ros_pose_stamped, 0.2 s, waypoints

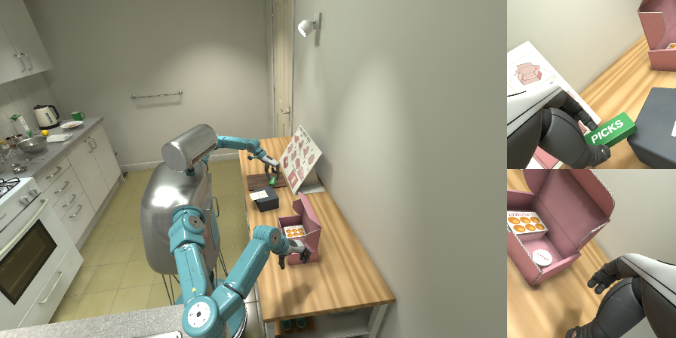R 440 -303 130, 0 0 -100, 97 25 0, 66, tips 15 6 124, 21 87 126, 4 87 125. L 486 299 108, 3 -26 -97, -93 36 -12, 15, tips 16 -25 124, 15 -65 125, 7 -44 65. Base. Camera 268 -893 911, 7 85 -52, 99 -13 -6
right_pose: {position: {x: 0.4399, y: -0.3026, z: 0.1304}, orientation: {x: -0.611, y: -0.791, z: 0.001, w: 0.000}}
right_gripper: {position: 0.0663}
right_thumb: {thumb_x: 0.0150, thumb_y: 0.0060, thumb_z: 0.1244}
right_index: {index_x: 0.0212, index_y: 0.0872, index_z: 0.1256}
right_middle: {middle_x: 0.0037, middle_y: 0.0874, middle_z: 0.1252}
left_pose: {position: {x: 0.4862, y: 0.2986, z: 0.1080}, orientation: {x: 0.554, y: -0.822, z: 0.117, w: 0.061}}
left_gripper: {position: 0.0151}
left_thumb: {thumb_x: 0.0156, thumb_y: -0.0246, thumb_z: 0.1244}
left_index: {index_x: 0.0151, index_y: -0.0649, index_z: 0.1255}
left_middle: {middle_x: 0.0066, middle_y: -0.0445, middle_z: 0.0652}
base: {forward: 0.0000, left: 0.0000, turn_left: 0.000}

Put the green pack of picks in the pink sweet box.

right_pose: {position: {x: 0.4401, y: -0.3025, z: 0.1303}, orientation: {x: -0.611, y: -0.791, z: 0.001, w: 0.000}}
right_gripper: {position: 0.0660}
right_thumb: {thumb_x: 0.0151, thumb_y: 0.0060, thumb_z: 0.1245}
right_index: {index_x: 0.0212, index_y: 0.0867, index_z: 0.1255}
right_middle: {middle_x: 0.0038, middle_y: 0.0876, middle_z: 0.1253}
left_pose: {position: {x: 0.4671, y: 0.2003, z: 0.1152}, orientation: {x: 0.557, y: -0.819, z: 0.120, w: 0.063}}
left_gripper: {position: 0.0007}
left_thumb: {thumb_x: 0.0166, thumb_y: -0.0356, thumb_z: 0.1224}
left_index: {index_x: 0.0171, index_y: -0.0539, index_z: 0.1225}
left_middle: {middle_x: 0.0066, middle_y: -0.0452, middle_z: 0.0643}
base: {forward: -0.0003, left: -0.0002, turn_left: 0.000}
